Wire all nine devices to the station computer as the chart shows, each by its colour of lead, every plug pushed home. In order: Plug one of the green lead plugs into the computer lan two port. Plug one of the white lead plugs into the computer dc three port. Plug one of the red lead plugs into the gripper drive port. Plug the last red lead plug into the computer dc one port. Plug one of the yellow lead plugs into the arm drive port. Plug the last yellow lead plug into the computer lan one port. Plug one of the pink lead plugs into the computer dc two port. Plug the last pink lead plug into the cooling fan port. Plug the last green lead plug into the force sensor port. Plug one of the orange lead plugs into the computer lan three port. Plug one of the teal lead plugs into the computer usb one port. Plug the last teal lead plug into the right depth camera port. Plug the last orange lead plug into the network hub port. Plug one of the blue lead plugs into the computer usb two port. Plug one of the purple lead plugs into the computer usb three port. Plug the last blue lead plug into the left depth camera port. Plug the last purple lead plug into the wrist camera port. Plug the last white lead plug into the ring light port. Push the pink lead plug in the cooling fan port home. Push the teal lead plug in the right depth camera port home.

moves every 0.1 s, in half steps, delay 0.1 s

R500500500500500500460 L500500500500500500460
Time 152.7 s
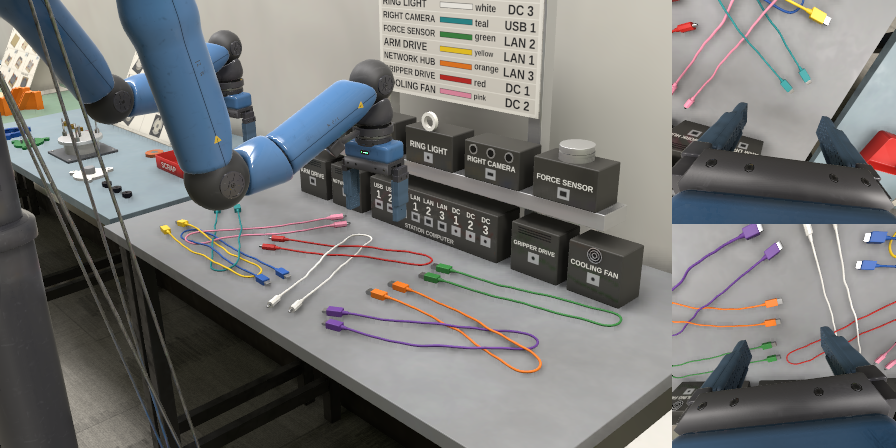C522 R511628571500600500425500566094e450592525 L435628682500600500425500566094e385581621

R500500492502496499460 L495500494503500497460
R501498482509492498460 L491498487506502493460
R503496463513486498500 L480496475512506489500
R506496445518480495460 L470494462518506482500
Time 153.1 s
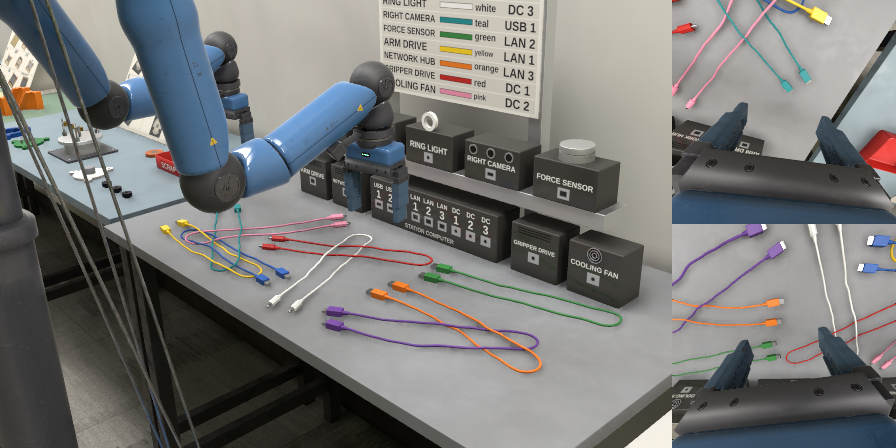C522 R511628567501600506421497561074e447593522 L433628680505600505426500567078e380585616

R511494434521478492460 L459492448520506481460
R516490425522480488500 L451488439520508483470
R522488425521482485500 L447488434517508484500
R528488429518486482500 L442490430514508488500
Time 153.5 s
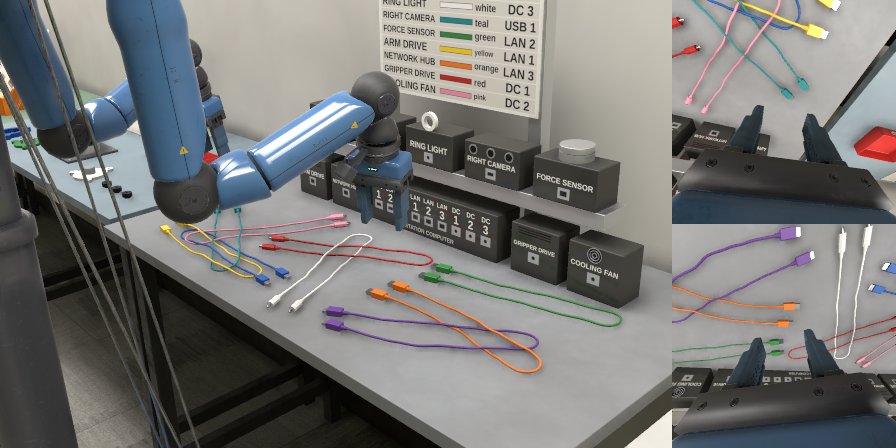C522 R515626551507597523412495546039e439594515 L423625667519596519430500571054e364593596

R526490441513490485500 L438492427511506491500
R521494458508494488500 L436494422509506492500
R514496475504498493500 L430496419506506495500
L429498416503504497500
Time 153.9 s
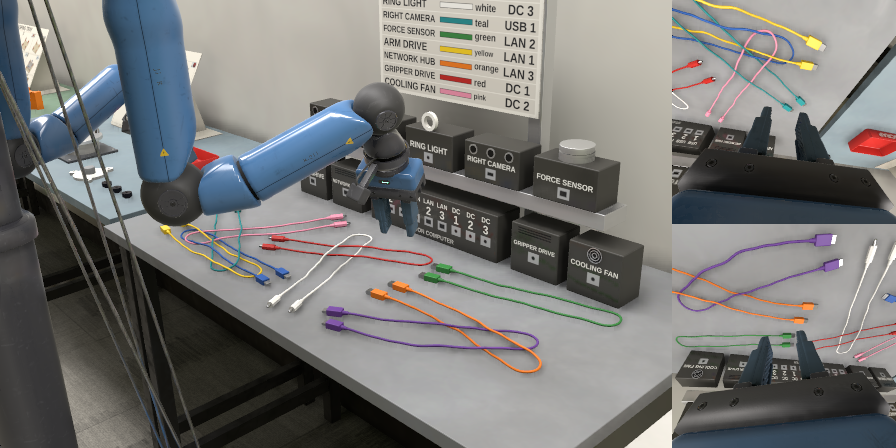C522 R519624541514594531409500542034e436594515 L408623649526593525433499575034e347593574

R501498498 L432500419
L436502427498500501500
L447504440495500503500
L463504457
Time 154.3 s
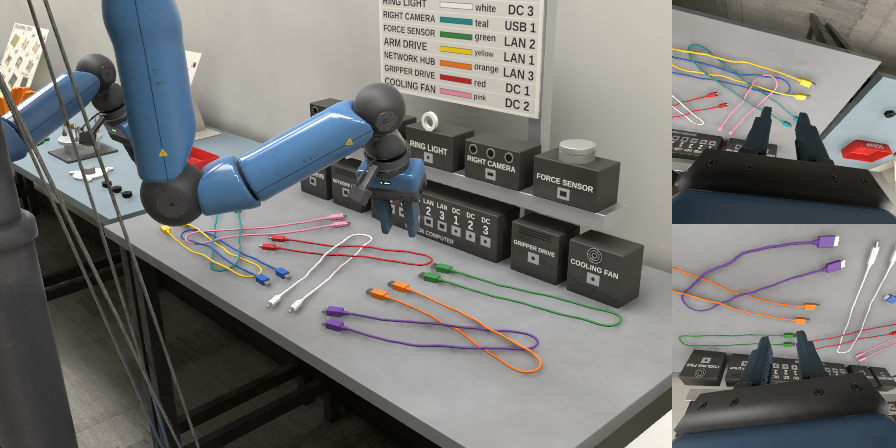C522 R519624541514594531409500542034e436594515 L394624633527593524434500575034e334586555

L480502477498500501500
L492500491
hold
hold
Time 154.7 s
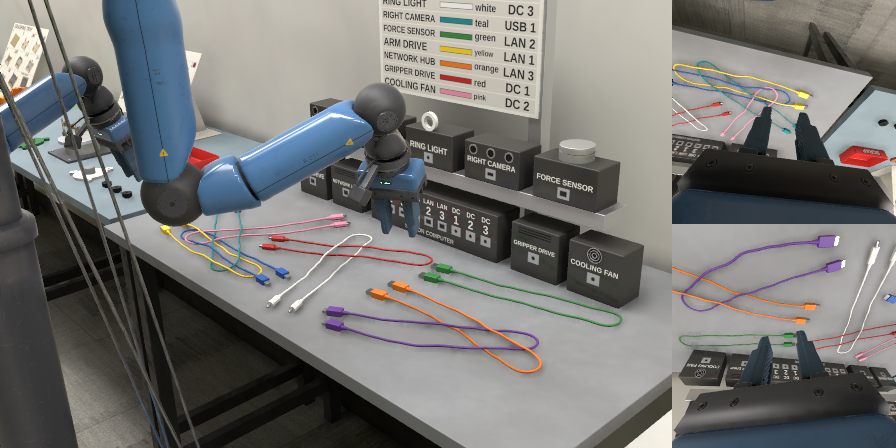C522 R520624541514594531409500542034e436594515 L391624630526594523434500575034e332584551

hold
R500494500 L500494500
R500480500e498482499 L500482500e499482504
R500468500e496464499 L500468500e498464501
R500466500e496460499 L500464500e498460501
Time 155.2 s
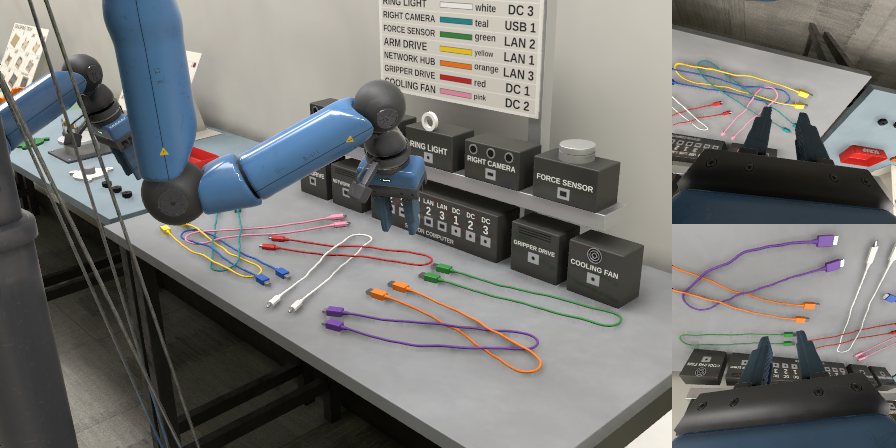C522 R520621541514594531409500542034e436590515 L391621630526594523434500575034e332580552

R498474499e498470499 L500474500e498470501
R498486499 L500488500
hold
hold
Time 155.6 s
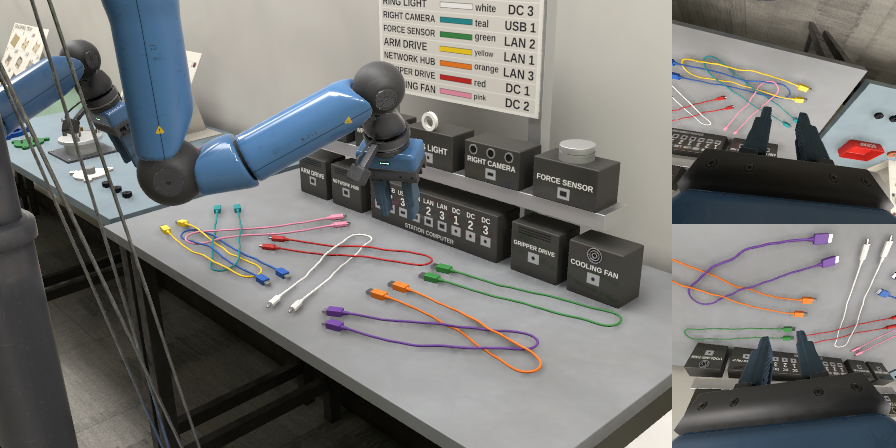C522 R519616541514594531409500542034e436586515 L391616630526594523434500575034e332576552

R502498501 L500498500
hold
B500499499
B504493495
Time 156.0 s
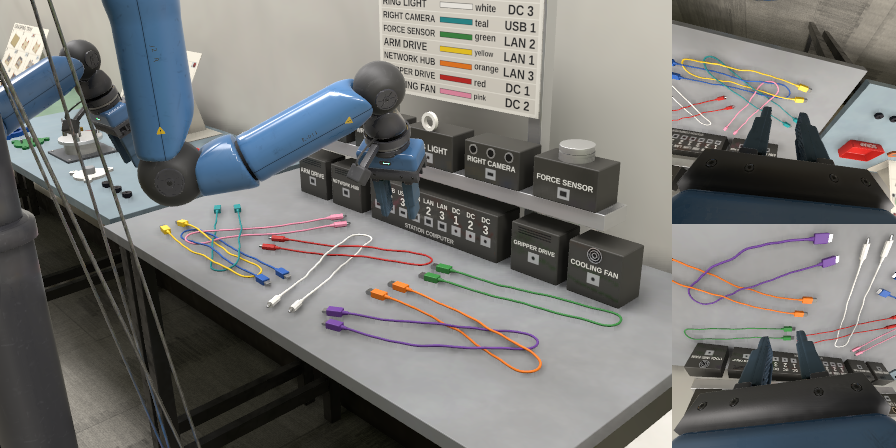C522 R520616541514594531409500542034e436586515 L392616630526594522434500575034e333576552

B511481487
R505504497500500500500 B518467478
R513508498 B523458471
B525453467
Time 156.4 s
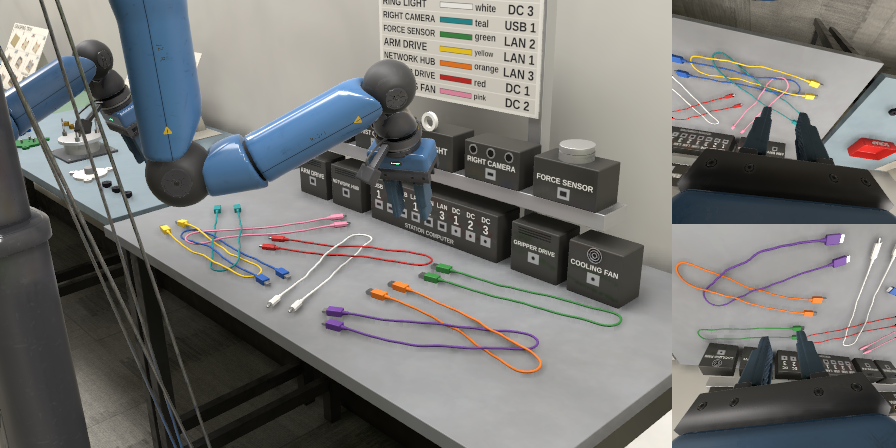C522 R529615532517594530411501546034e449586508 L406616627528594521438501578034e348576551

B525453467
B522458471
R490494499 B517468478
B510481486
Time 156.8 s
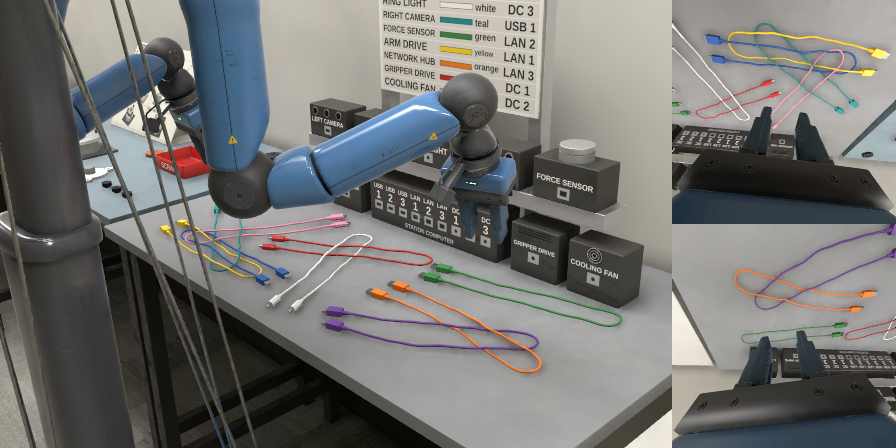C522 R554617511518594529416499554034e467586497 L440616618528594519446500584034e370576549

hold
hold
hold
hold
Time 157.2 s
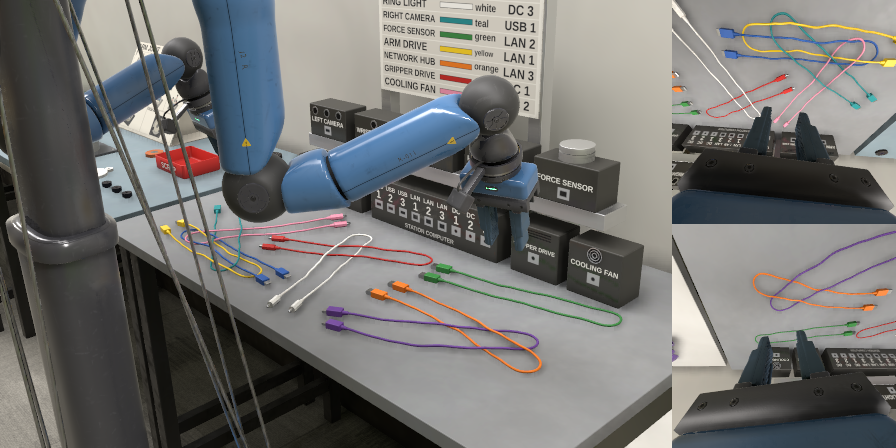C522 R554616508519594528417500556034e468586496 L442616617529594518447500585034e372576549

hold
hold
hold
hold
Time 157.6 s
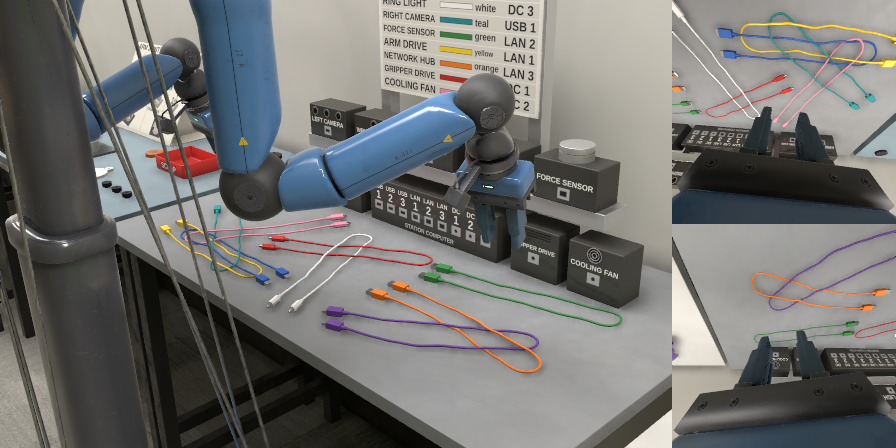C522 R555617508519594528417500556034e468586496 L443616617529594518447500585034e372576549

hold
hold
R498506520500488500500
R498516543500476500500
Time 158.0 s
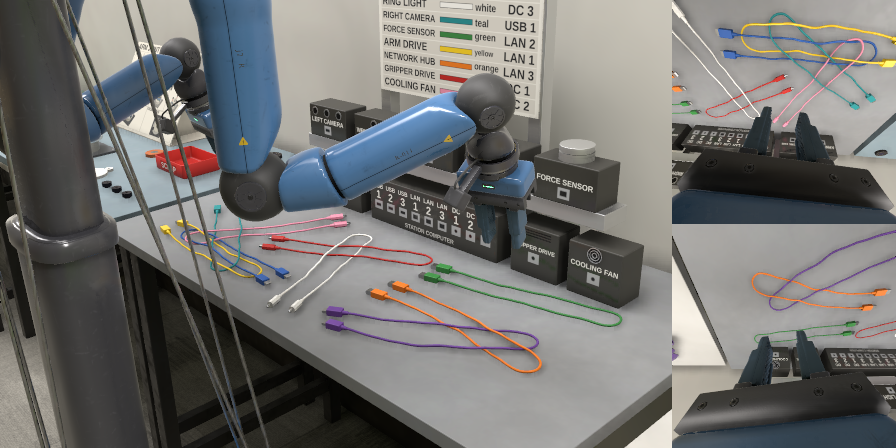C522 R554616509519594529416500555034e468586496 L442616617529594518447500585034e372576549

R494526569501462498500
R489534593501450498500
R487536607501442496500
R484538610501438496500
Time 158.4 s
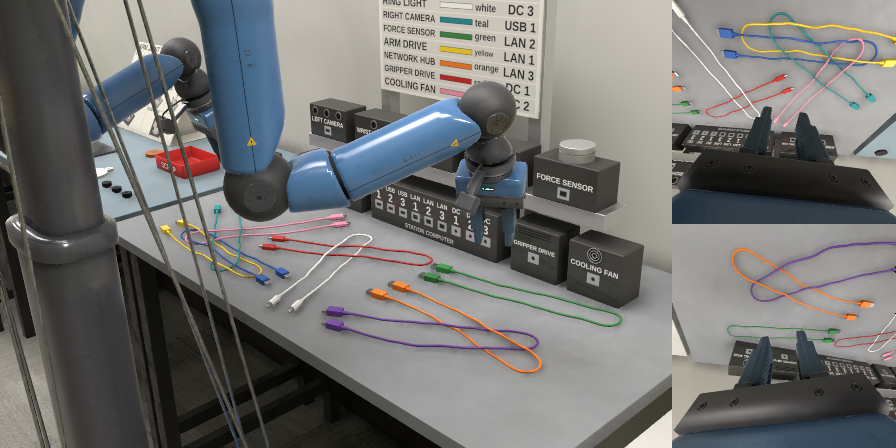C522 R553623526509594533403501525034e471586497 L443616617529594518447500585034e372576549

R484540610503440497500
R484542610505440497500
R484542608504440499500
R485544606504442499500
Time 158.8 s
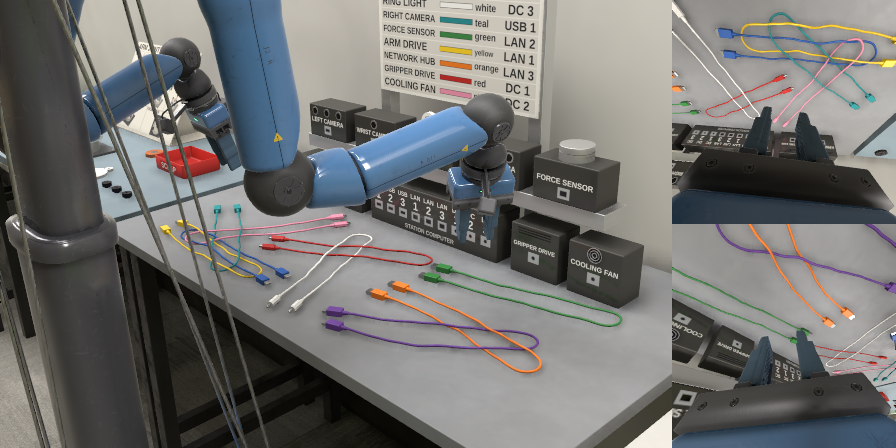C522 R549632551495593536402503478034e480585501 L443616617529594518447500585034e372576549

R483544606504444499500
R481544605504444501500
R481544599503446505500
R480540586502454507500
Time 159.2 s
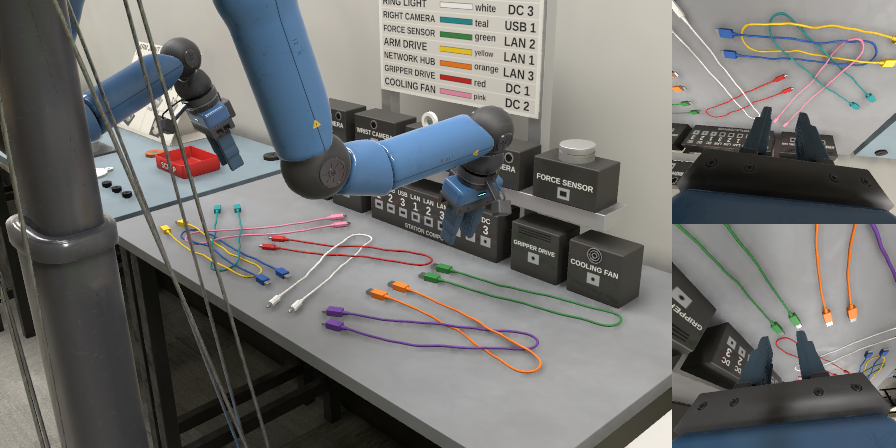C522 R545643574479592532421503439034e493581513 L443616617529594518447500585034e372576549

R483528564502466507500
R488518540501476504500
R495508517501488502500
hold
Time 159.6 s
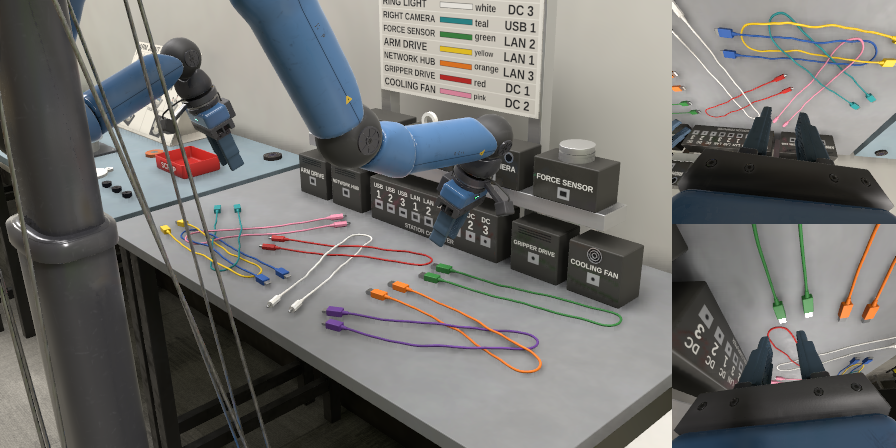C522 R542649587467591526438500422034e501576522 L443616617529594518447500585034e372576549

hold
R500500500
hold
R500502500
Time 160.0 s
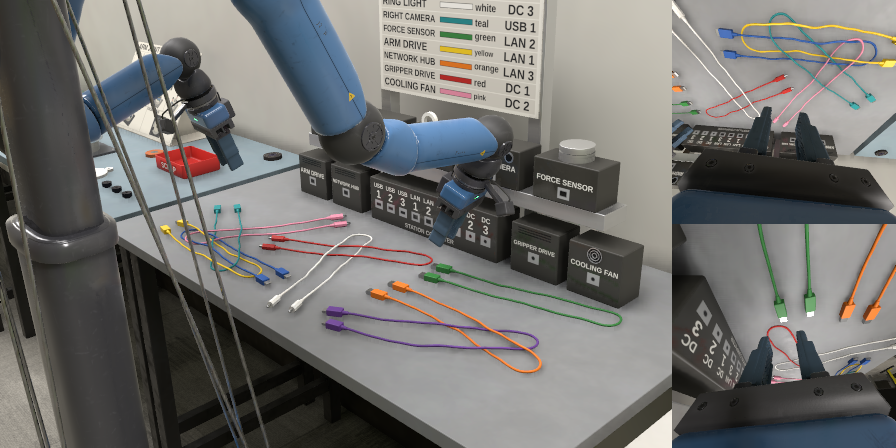C522 R542649587467591527438500422034e501576522 L443616617529594518447500585034e372576549

R503516497500498500500
R506534493
R509548492498498499500
R509556492498496499500
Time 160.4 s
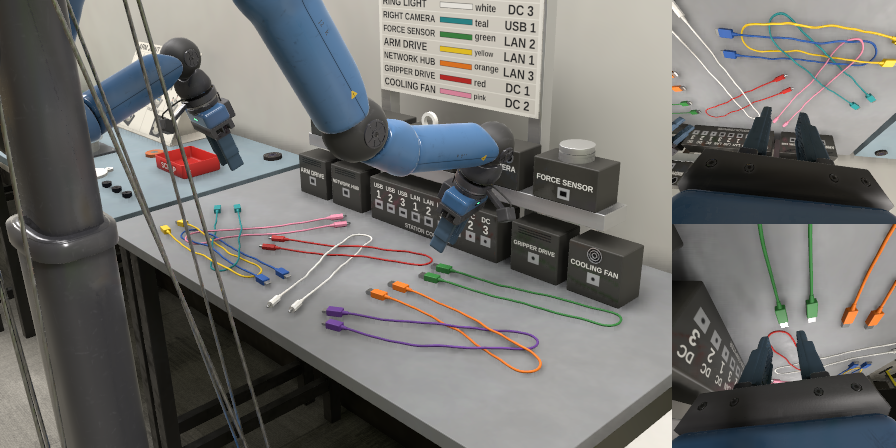C522 R543654586467591526439500421034e504574524 L443616617529594518447500585034e372576549

R506548495
R502532499
R500516500
hold
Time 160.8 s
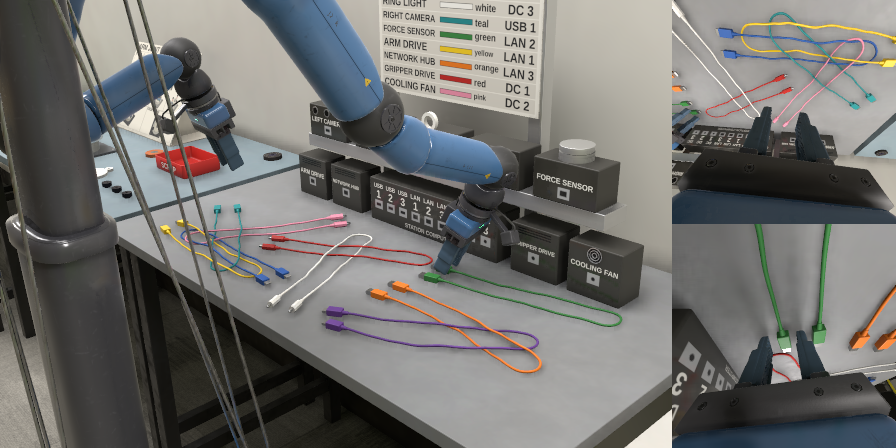C522 R544663585466591525440499420034e509570528 L443616617529594518447500585034e372576549

hold
R498500499500500500466
hold
hold
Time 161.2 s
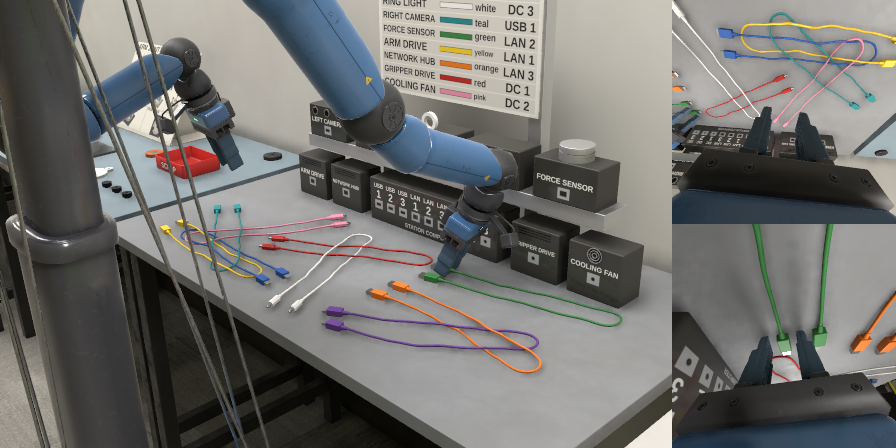C522 R543664585466591525440500420034e509571528 L443616617529594518447500585034e372576549

hold
hold
hold
R500496500
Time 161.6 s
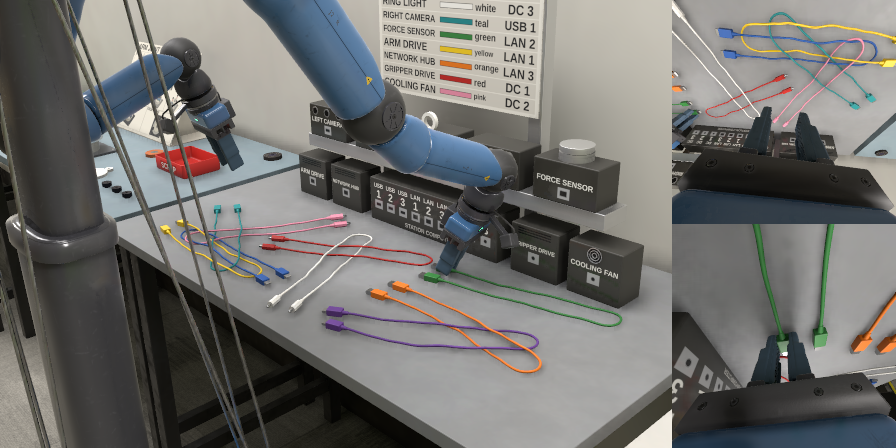C522 R544664585466591525440500420015e509571528 L443616617529594518447500585034e372576549

R503478503502500499500
R503458505501502498500
R495446503492516498500
R487448502484532497500
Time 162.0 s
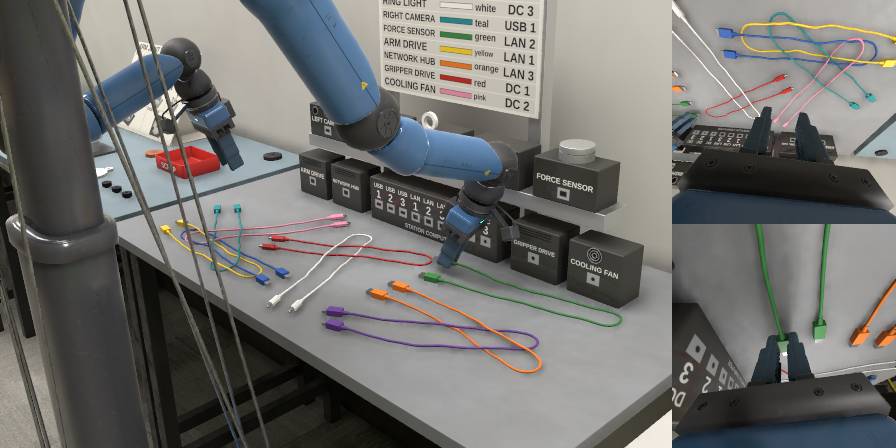C522 R544657586468591525438500422015e503575524 L443616617529594518447500585034e372576549

R481472507481546494500
R481498513480554492500
R482510518480558490500
R482510520484560489500
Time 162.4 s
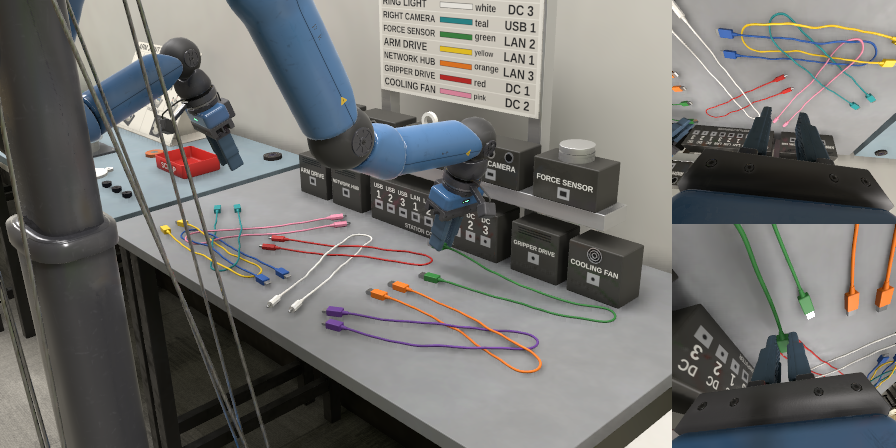C522 R540653588482596521414494450015e494579522 L443616617529594518447500585034e372576549

R482508520491560489500
R483504522495558490500
R482502526497558489500
R479500529502558488500
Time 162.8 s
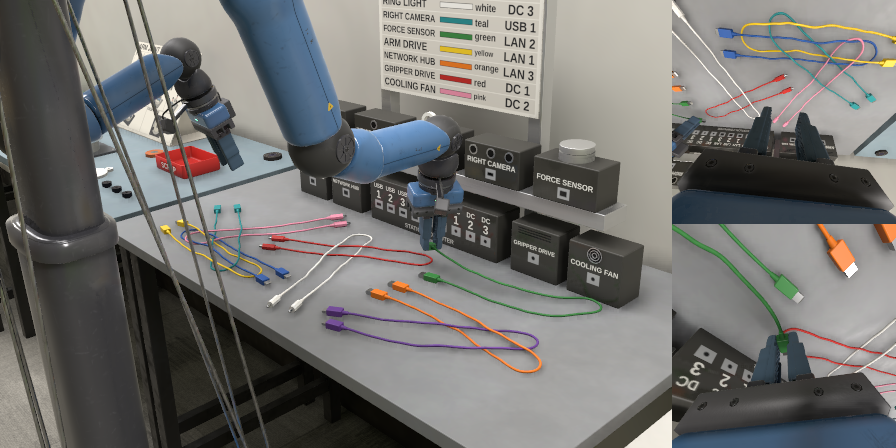C522 R537654593499598518400500493015e488581521 L443616617529594518447500585034e372576549

R478496531505558489500
R480494534509556490500
R478492537513554491500
R476492539515554492500
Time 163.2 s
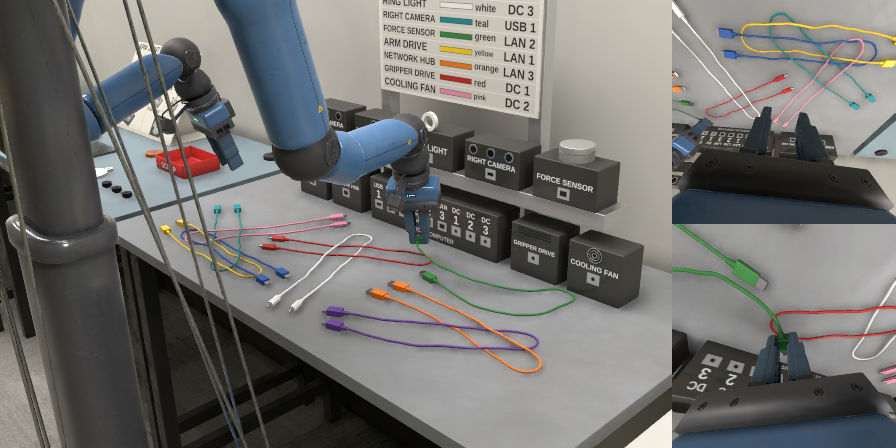C522 R532654600516597519407508536015e483582521 L443616617529594518447500585034e372576549

R477490543519552493500
R479490550523550494500
R497498558522540496500
R516510559518530497500
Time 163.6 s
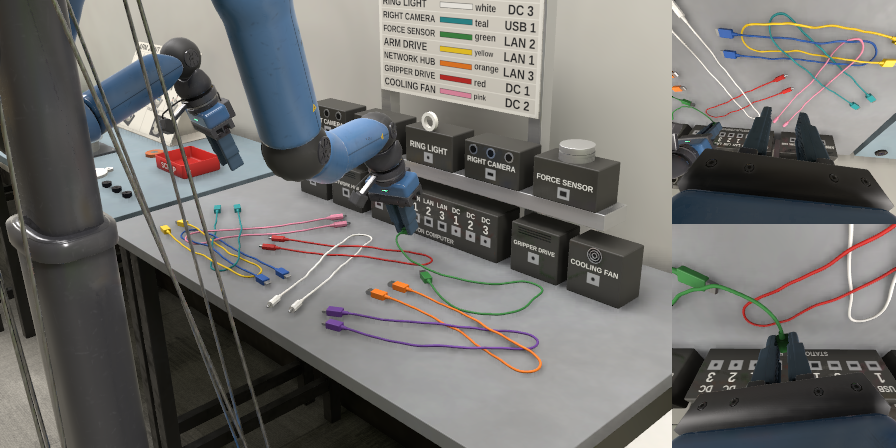C522 R527652610529592525428504570015e481581525 L443616617529594518447500585034e372576549

R525514547509516498500
R527516529502504501500
R519510512
hold
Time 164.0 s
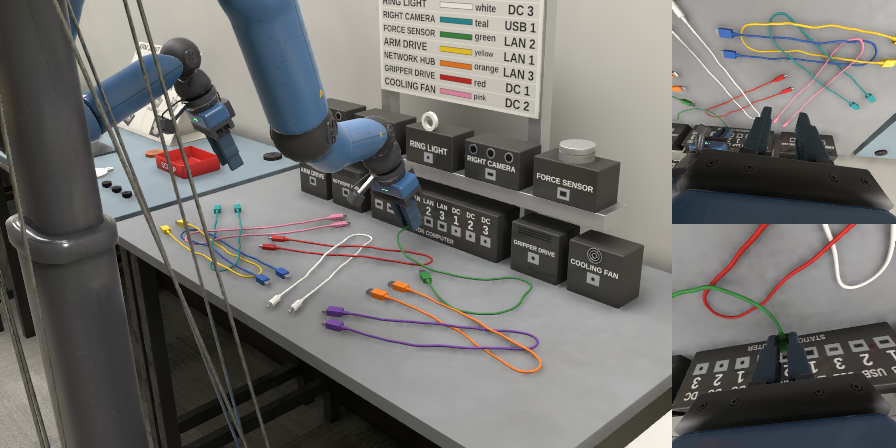C522 R533655620533591527436500577015e484576534 L443616617529594518447500585034e372576549

hold
hold
hold
hold
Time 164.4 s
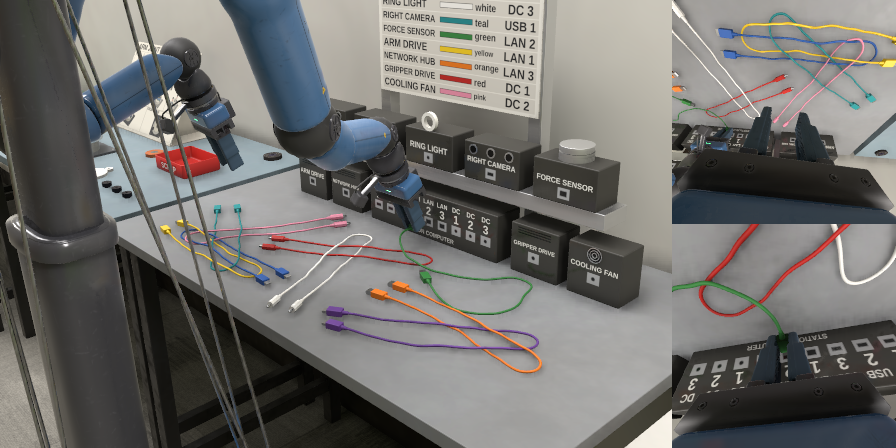C522 R533655619532591527436500577015e484577534 L443616617529594518447500585034e372576549

R501500502
hold
hold
hold
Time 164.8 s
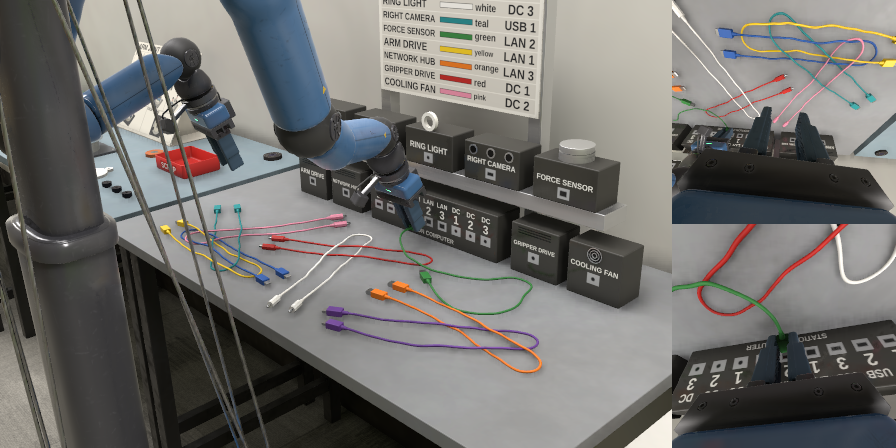C522 R533655620532591527436500577015e485576534 L443616617529594518447500585034e372576549

R506500502500502500500
R511500503
R513498506
R512500510
